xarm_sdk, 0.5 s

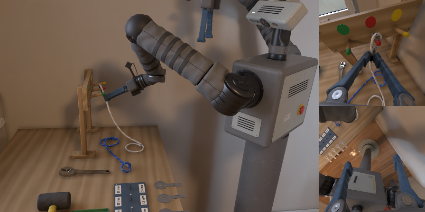R 340 0 537, 0 0 -100, 41 -91 0, 124. L 637 300 248, 65 60 -47, 53 -80 -27, 9. Camera -407 1001 704, 66 -66 -37, -69 -72 4
right.set_servo_cartesian([340.2, -0.1, 536.6, -179.9, 0.0, 24.3])
right.set_gripper_position(850)
left.set_servo_cartesian([636.6, 300.3, 248.2, -149.9, -56.8, 7.8])
left.set_gripper_position(59)

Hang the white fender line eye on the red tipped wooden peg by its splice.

left.set_servo_cartesian([652.9, 323.1, 239.4, -150.0, -56.9, 7.7])
left.set_gripper_position(43)
